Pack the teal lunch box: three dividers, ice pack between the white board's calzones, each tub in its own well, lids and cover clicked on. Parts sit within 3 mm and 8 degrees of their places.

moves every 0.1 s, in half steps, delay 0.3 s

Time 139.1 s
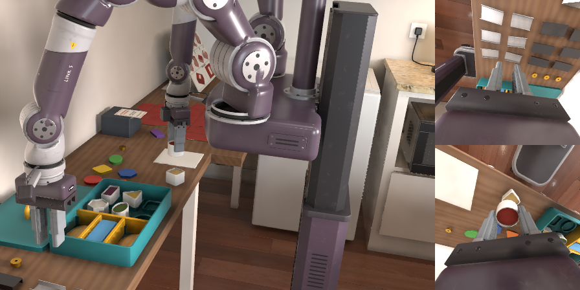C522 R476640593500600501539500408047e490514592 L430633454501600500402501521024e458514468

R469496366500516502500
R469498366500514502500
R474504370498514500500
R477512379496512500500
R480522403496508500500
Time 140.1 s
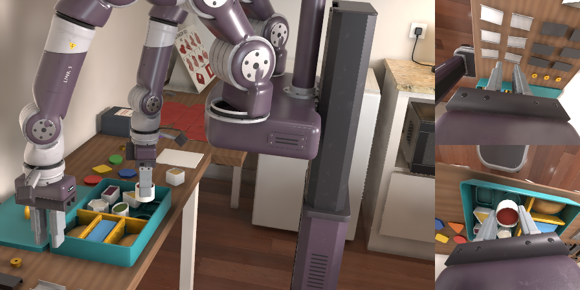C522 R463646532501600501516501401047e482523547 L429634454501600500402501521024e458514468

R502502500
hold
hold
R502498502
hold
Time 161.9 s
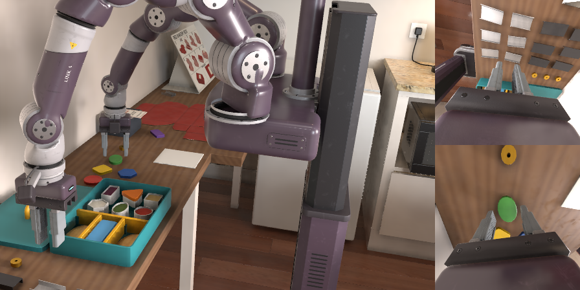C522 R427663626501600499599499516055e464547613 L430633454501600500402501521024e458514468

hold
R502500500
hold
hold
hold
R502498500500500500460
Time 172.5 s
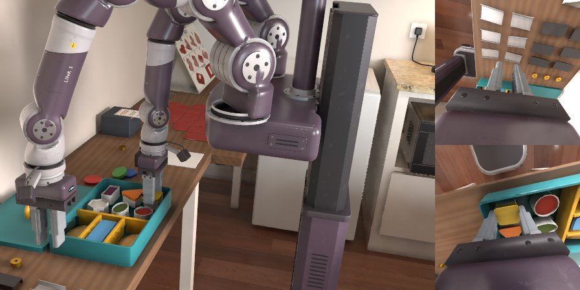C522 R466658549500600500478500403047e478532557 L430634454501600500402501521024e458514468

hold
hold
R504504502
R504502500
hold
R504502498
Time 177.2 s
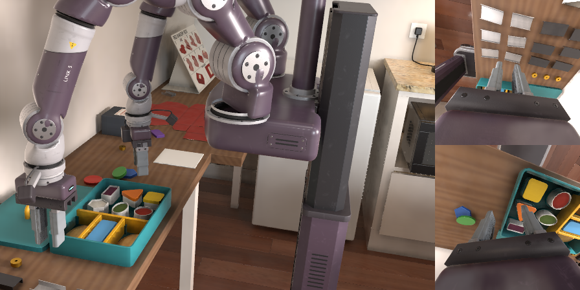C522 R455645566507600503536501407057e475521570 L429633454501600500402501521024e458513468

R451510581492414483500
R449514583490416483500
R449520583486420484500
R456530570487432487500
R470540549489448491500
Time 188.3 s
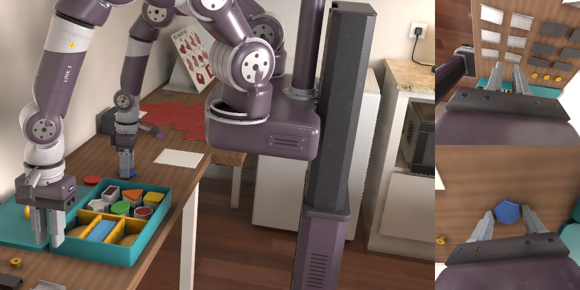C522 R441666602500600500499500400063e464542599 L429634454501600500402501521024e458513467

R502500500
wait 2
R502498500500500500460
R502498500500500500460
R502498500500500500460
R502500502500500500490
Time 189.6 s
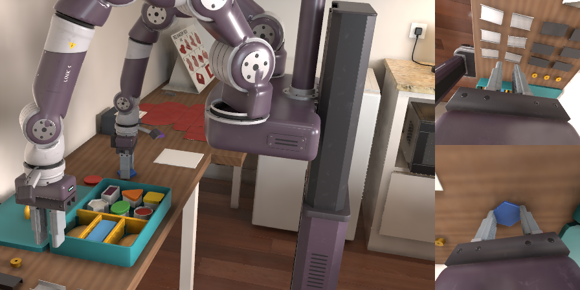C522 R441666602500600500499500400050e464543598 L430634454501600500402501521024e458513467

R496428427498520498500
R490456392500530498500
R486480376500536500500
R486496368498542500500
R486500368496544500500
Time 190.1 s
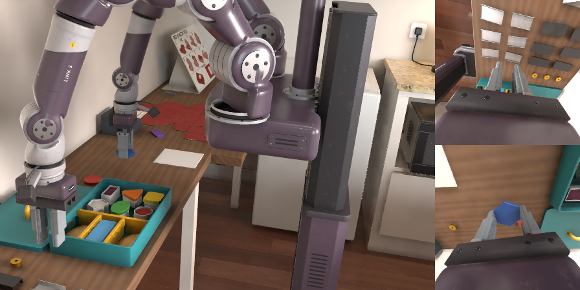C522 R440647595500600500493500400050e468525593 L430633454501600500402501521024e458513467

R488502368496544500500
R488506368498542502500
R490512374498538502500
R490518386498532502500
R493528419496524502500
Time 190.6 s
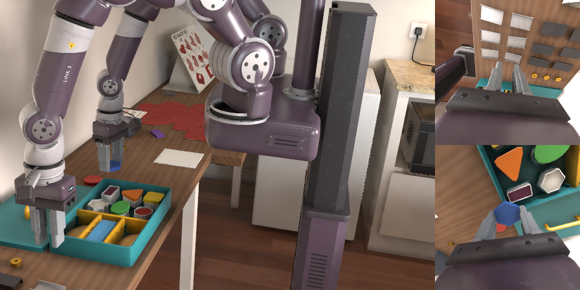C522 R436645562501600501457501410050e468526570 L429634454501600500402501521024e458513467

R497536451496516502500
R500532480498508500500
R501520494
R502510500
R502504500
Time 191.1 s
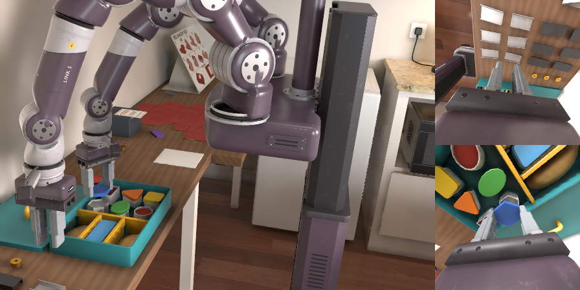C522 R433651537500600500436501423050e469536556 L430634454501600500402501521024e458513468

hold
hold
hold
R502508502
R504518502
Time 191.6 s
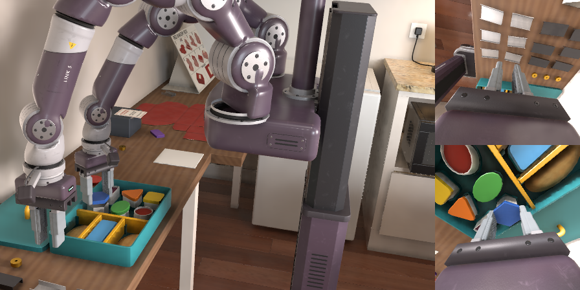C522 R433655536501600500435501424050e468539555 L430634454501600500402501521024e458513468

R504520500
R502514500
R500508500
R502508502
R502510502
hold
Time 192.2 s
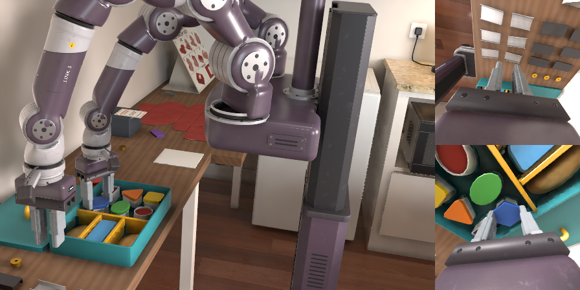C522 R433658536501600500435501424050e468543554 L430634454501600500402501521024e458513468

R502506502
R502500502
hold
hold
hold
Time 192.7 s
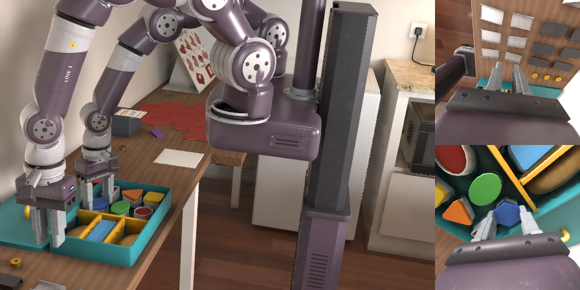C522 R433659536501600500435501424050e468544554 L430634454501600500402501521024e457514468

R502498502
hold
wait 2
R502498500500500500510
R502498500500500500504
R502492502
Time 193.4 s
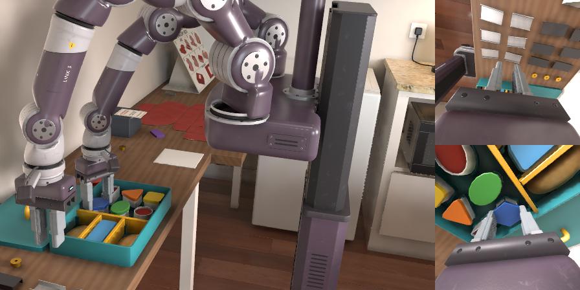C522 R433659536501600500435501424050e468543555 L429634454501600500402501521024e458513468

R504474502
R503450508
R505424527
R510422559500504500500
R515450600500506500500
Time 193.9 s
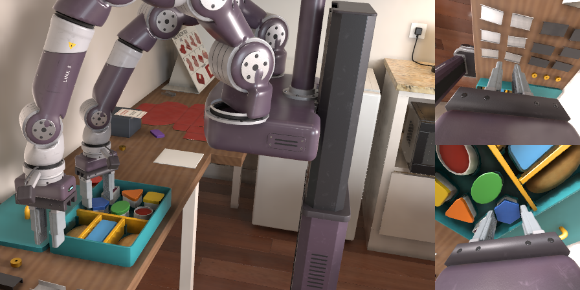C522 R433655537501600500435501424054e468541555 L429634454501600500402501521024e458513468

R518482633500508500500
R520500645500508498500
R522506645502508498500
R522508645502510500500
R522508645502510500500
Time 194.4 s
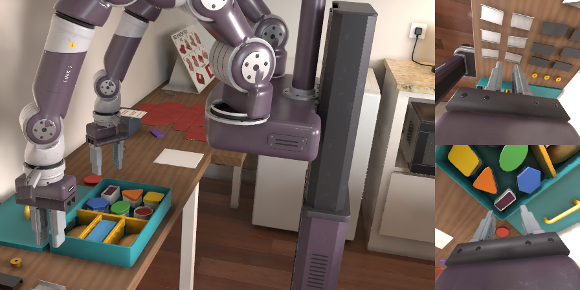C522 R436643559500600499432499427054e469525567 L430633454501600500402501521024e458513468

R522508647502510500500
R522508647502510500500
R522508645502512500500
R522508647502512498500
R522506645504510498500
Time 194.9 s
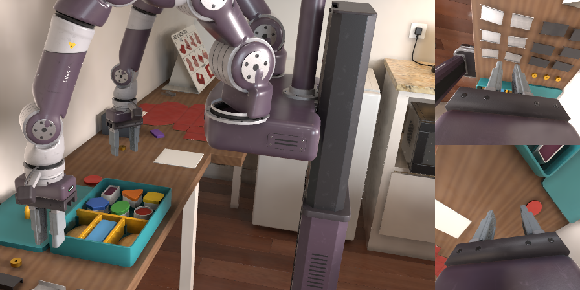C522 R441645596500600499426499433054e469523592 L430634454501600500402501521024e458513467

R522506645504510500500
R524508646502510500500
R522506647502512500500
R522506647502512498500
R522508645504510498500
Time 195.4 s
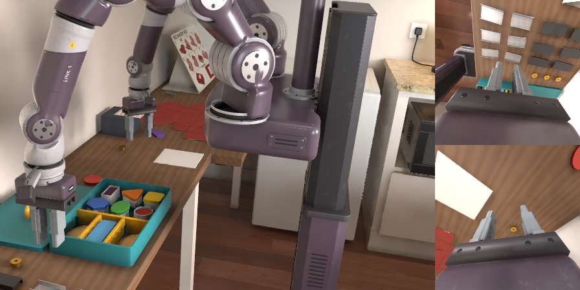C522 R446647633500600499419499441054e473526617 L430634454501600500402501521024e458513467

R522510645504508500500
R523512641502508500500
R522518633502508500500
R520528613502506500500
R514536576504504500500
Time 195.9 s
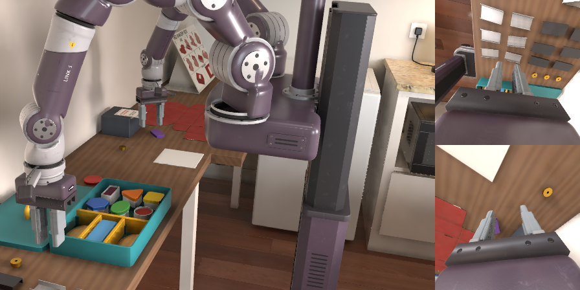C522 R451650670500600499414499448054e481536638 L430633454501600500402501521024e458513467

R508538541
R504528517
R504516504
R502506500
hold
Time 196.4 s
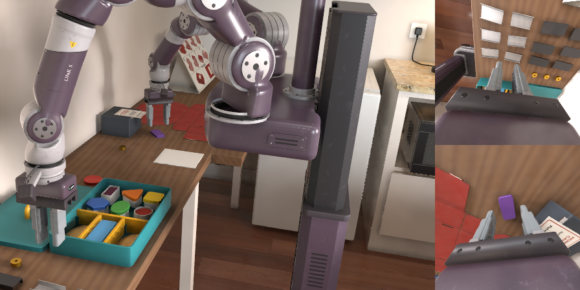C522 R454658691500600499412500452054e486554649 L430633454501600500402501521024e458513467

R500500500
hold
hold
hold
R502498498
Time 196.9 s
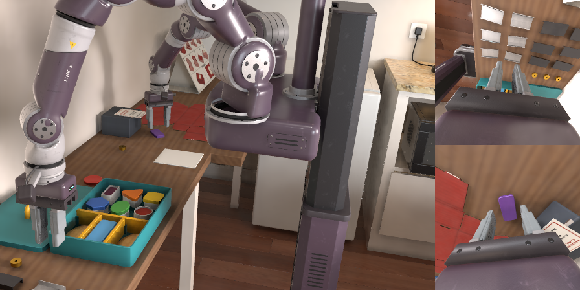C522 R454660691500600500412500452054e486557649 L430633454501600500402501521024e458513467

hold
R502500498500500500493
R500506500
R498514502
R498524502500498500500
R500526500
R502522498
R502514500
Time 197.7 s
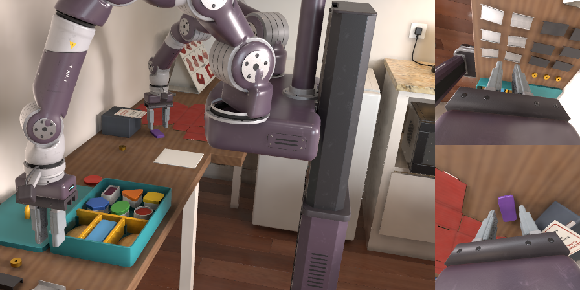C522 R453661691500600500412500452047e486559649 L430633454501600500402501521024e458513467

R502508498
R500502500
hold
R502500498
hold
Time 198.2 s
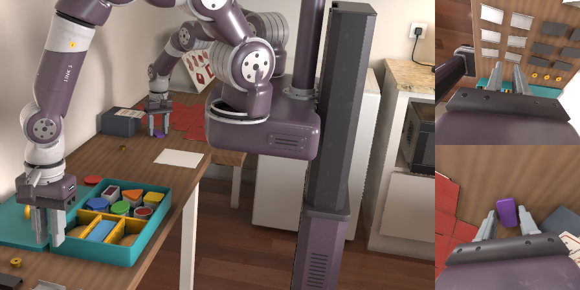C522 R453667691500600499413500451047e486565649 L430633454501600500402501521024e458513467

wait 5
R500498496
hold
hold
hold
R502496500500500500460
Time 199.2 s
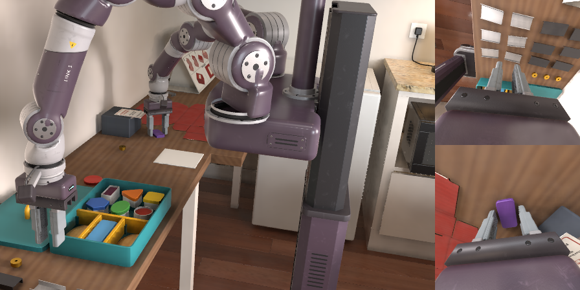C522 R453667691500600500413500451047e486566649 L430633454501600500402501521024e458513467

R502496500500500500460
R502498498500500500460
hold
hold
R502498500500500500490
R502490500500500500490
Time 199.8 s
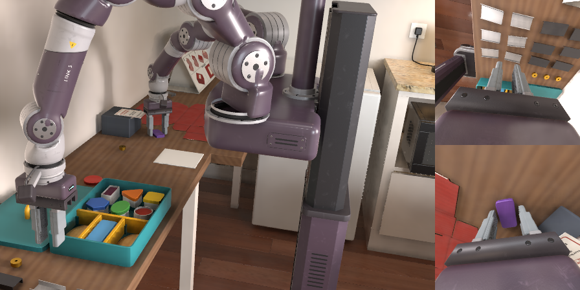C522 R453667691500600500413500451047e486566649 L430633454501600500402501521024e458513467

R502472498500500500490
R502442498
R503406494
R499394474498504500500
R492416425498510500500
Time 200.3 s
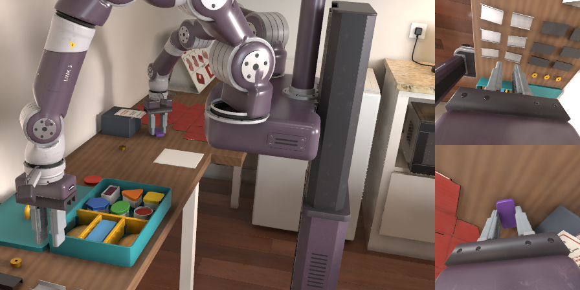C522 R453665691500600500413500451034e486563649 L430633454501600500402501521024e458513467

R487452380498514500500
R486478358498518498500
R484492353498520500500
R484498353498522500500
R484500353498522500500
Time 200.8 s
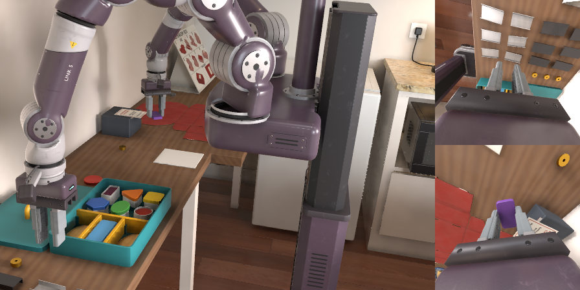C522 R451645678500600501410500456034e484536643 L430633454501600500402501521024e458514467

R486502352496524500500
R486502352496524500500
R484500353498524500500
R484500353498526502500
R484500353498526502500
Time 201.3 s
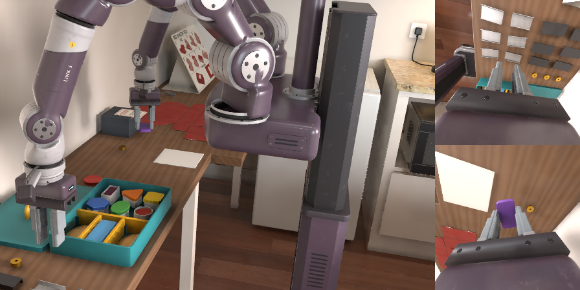C522 R447645640501600501403501475034e476525623 L430633454501600500402501521024e458513467

R486500354496524500500
R484500353496524500500
R486502352498524502500
R486502354498522502500
R486504356498520502500
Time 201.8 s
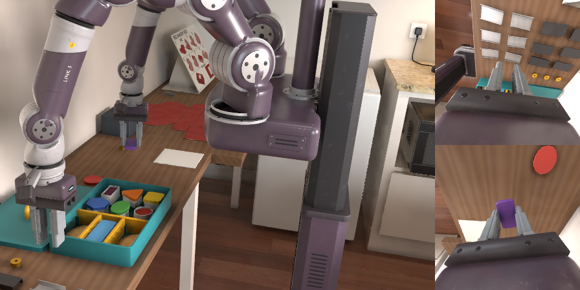C522 R443645603501600501400501497034e469523598 L430634454501600500402501521024e458513467

R487512364496518500500
R489522384496514500500
R493532421498510500500
R497536457498506502500
R500528484
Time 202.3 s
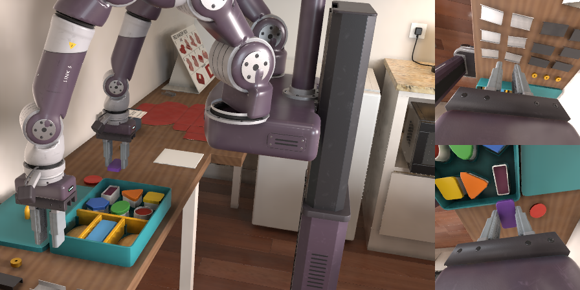C522 R439646566501600501401500517034e468526573 L430634454501600500402501521024e458513467

R500516496
R502506500
R502502500
hold
hold
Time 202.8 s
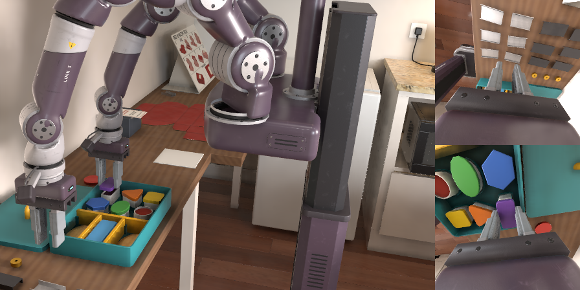C522 R437654555501600500402501522034e467534565 L430634454501600500402501521024e458513468

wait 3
R504498502
hold
R502500502
R502500502
hold
hold
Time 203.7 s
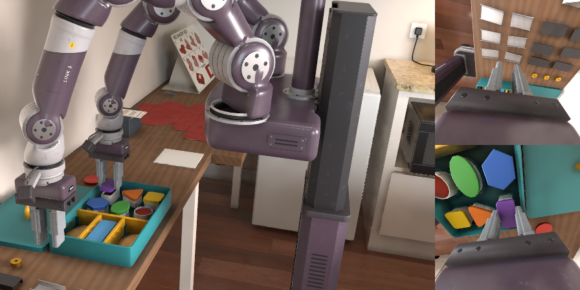C522 R437654555500600500402500521034e467534565 L430634454501600500402501521024e458513467

R502506502
R502518502500498500500
R502520502
R502514500
R502510500500500500500
R502510502
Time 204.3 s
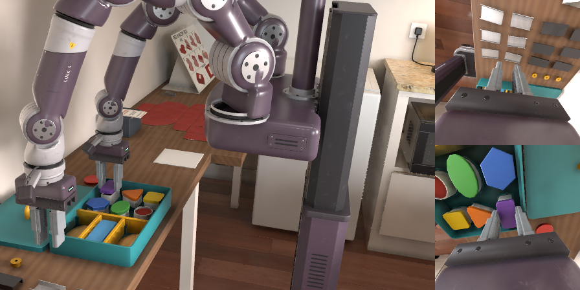C522 R437656555501600500402501521034e466536565 L430634454501600500402501521024e458513467

R504512502
R504514502
R502508502
R502504502
R502502502
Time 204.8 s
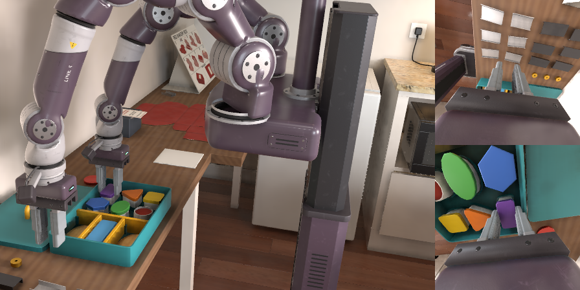C522 R437659555501600500402501521034e466538565 L430633454501600500402501521024e458513467

hold
hold
R502498502
hold
hold
hold
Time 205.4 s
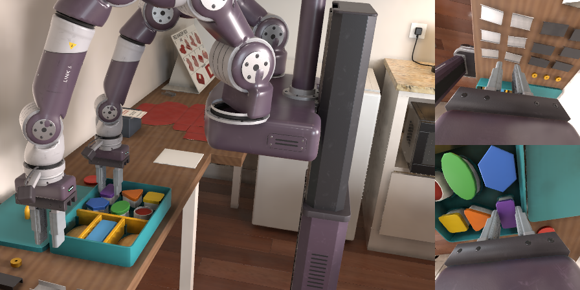C522 R437658555501600500402501521034e466538565 L430634454501600500402501521024e458514468

R502498500500500500510
R502498500500500500504
hold
hold
R502494502
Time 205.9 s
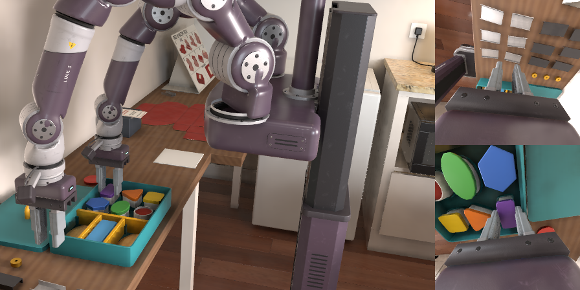C522 R437658555501600500402501521044e466538565 L430634454501600500402501521024e458513468

R502476502
R497458510500492500500
R479450540500464500500
R460456572500436500500
R448476593500418500500
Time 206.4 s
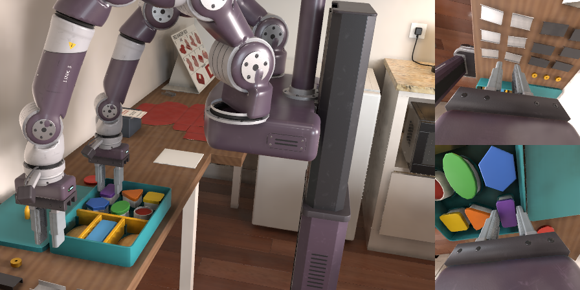C522 R437657555501600500402501521038e466536565 L429634454501600500402501521024e458513467

R445498599500412500500
R445514599500414500500
R452526591500420500500
R467538565502438502500
R481544540502460502500
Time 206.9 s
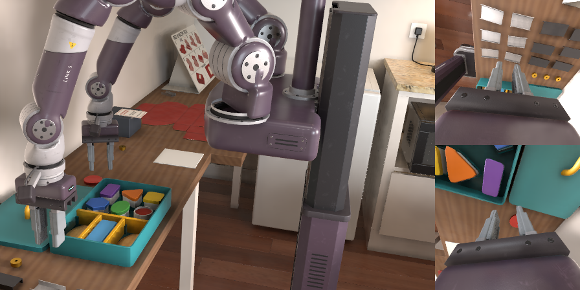C522 R427649572501600500406501466038e463532578 L430633454501600500402501521024e458513468

R492534519502480502500
R497520506
R502510500
hold
hold
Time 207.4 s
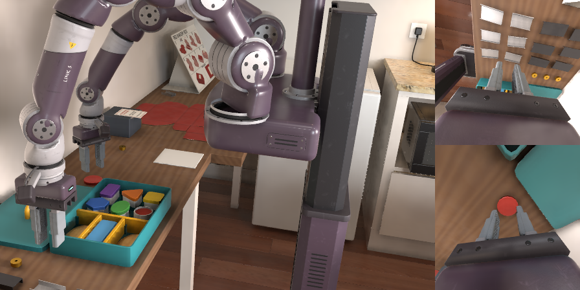C522 R418658587501600500433500426038e459543588 L430634454501600500402501521024e458513467

hold
hold
R502500502500500500526
hold
hold
R502498500
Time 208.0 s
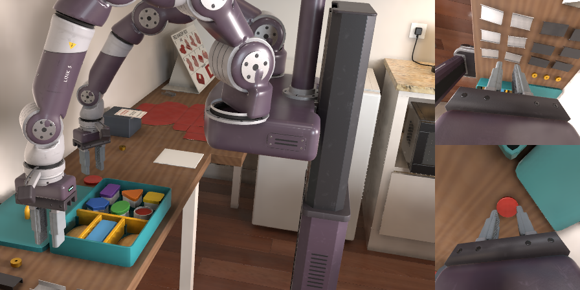C522 R418659587500600500433500426038e459545587 L430634454501600500402501521024e458513467

hold
R502506500
R502516502
R504526502
R502530502500502500500
R502526500
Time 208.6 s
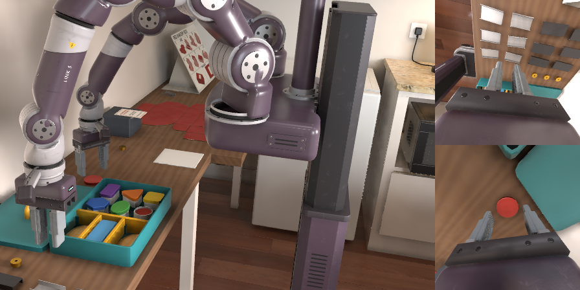C522 R418660587501600500433500426064e459545587 L430634454501600500402501521024e458513467

R502516500
R502508500
R502504502
R502502502
hold
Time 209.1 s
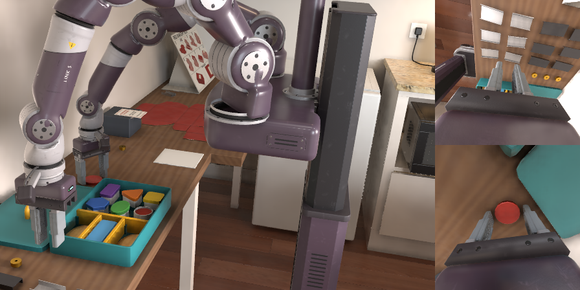C522 R418666587501600500432501427064e458552587 L429634454501600500402501521024e458513467

hold
R502498500500500502460
R502498500500500500460
R502498500500500500460
R502498502500500500490
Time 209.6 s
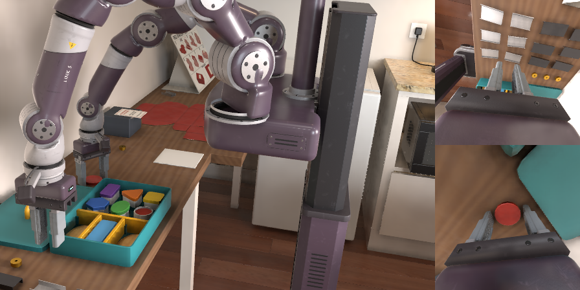C522 R418667587501600500432501426064e458553587 L430634454501600500402501521024e458513467

R502498502498500500490
R502486502498500500490
R502468500
R504438500
R504406498500498500500
